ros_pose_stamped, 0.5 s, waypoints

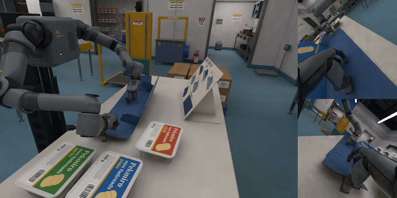R 472 -344 29, 3 36 -93, 8 93 36, 29, tips 17 15 108, 27 77 109, 6 44 75, -13 40 66. L 481 39 2, 1 -2 -100, 4 100 -2, 28, tips 17 -15 108, 27 -76 109, 6 -44 75, -13 -40 67. Base. Camera 717 -943 476, -11 90 -42, 99 13 3
right_pose: {position: {x: 0.4724, y: -0.3442, z: 0.0292}, orientation: {x: 0.042, y: 0.982, z: 0.185, w: 0.006}}
right_gripper: {position: 0.0290}
right_thumb: {thumb_x: 0.0173, thumb_y: 0.0148, thumb_z: 0.1079}
right_index: {index_x: 0.0267, index_y: 0.0769, index_z: 0.1091}
right_middle: {middle_x: 0.0056, middle_y: 0.0437, middle_z: 0.0746}
right_ring: {ring_x: -0.0131, ring_y: 0.0402, ring_z: 0.0664}
left_pose: {position: {x: 0.4812, y: 0.0387, z: 0.0023}, orientation: {x: 0.019, y: 1.000, z: -0.008, w: 0.004}}
left_gripper: {position: 0.0280}
left_thumb: {thumb_x: 0.0173, thumb_y: -0.0153, thumb_z: 0.1076}
left_index: {index_x: 0.0266, index_y: -0.0758, index_z: 0.1090}
left_middle: {middle_x: 0.0056, middle_y: -0.0439, middle_z: 0.0749}
left_ring: {ring_x: -0.0131, ring_y: -0.0398, ring_z: 0.0667}
base: {forward: 0.0000, left: 0.0000, turn_left: 0.000}

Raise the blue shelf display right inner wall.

right_pose: {position: {x: 0.4764, y: -0.2953, z: 0.0854}, orientation: {x: 0.052, y: 0.992, z: 0.117, w: 0.002}}
right_gripper: {position: 0.0277}
right_thumb: {thumb_x: 0.0174, thumb_y: 0.0160, thumb_z: 0.1075}
right_index: {index_x: 0.0266, index_y: 0.0770, index_z: 0.1091}
right_middle: {middle_x: 0.0056, middle_y: 0.0437, middle_z: 0.0747}
right_ring: {ring_x: -0.0132, ring_y: 0.0402, ring_z: 0.0665}
left_pose: {position: {x: 0.4803, y: 0.0412, z: -0.0092}, orientation: {x: 0.016, y: 1.000, z: -0.012, w: 0.002}}
left_gripper: {position: 0.0301}
left_thumb: {thumb_x: 0.0157, thumb_y: -0.0131, thumb_z: 0.1094}
left_index: {index_x: 0.0267, index_y: -0.0772, index_z: 0.1099}
left_middle: {middle_x: 0.0056, middle_y: -0.0439, middle_z: 0.0740}
left_ring: {ring_x: -0.0132, ring_y: -0.0406, ring_z: 0.0670}
